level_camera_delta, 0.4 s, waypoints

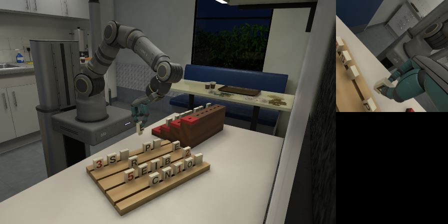R -87 286 703, 1 100 0, -86 1 50, 3, tips 13 28 104, 13 49 105, 5 37 54. Base. Camera 1274, 1 32 95, 100 -4 0

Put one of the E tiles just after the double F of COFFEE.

R541465529500414501497t501507498i501494498m500501499 B500500500
